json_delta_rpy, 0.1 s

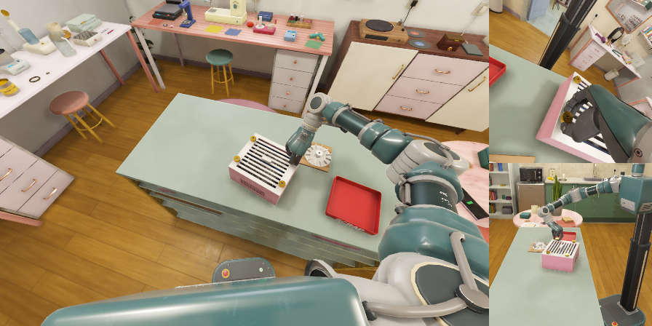R 490 -250 133, 1 1 -100, -75 67 0, 18, tips 16 26 124, 24 60 126, 6 58 125, -10 43 56, -22 42 51. Base. Head -5 58. Camera 123 -10 729, 53 -4 -85, -9 -100 0

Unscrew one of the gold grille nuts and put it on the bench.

{"arm": {"position": {"x": 0.3, "y": -0.1, "z": 0.6}, "rotation": {"roll": 0.0, "pitch": 0.0, "yaw": 6.6}, "grip": 0.03, "thumb": {"thumb_x": 0.4, "thumb_y": -4.2, "thumb_z": 0.8}, "index": {"index_x": 0.8, "index_y": 2.9, "index_z": 0.8}, "middle": {"middle_x": -0.1, "middle_y": 1.8, "middle_z": 0.4}}}
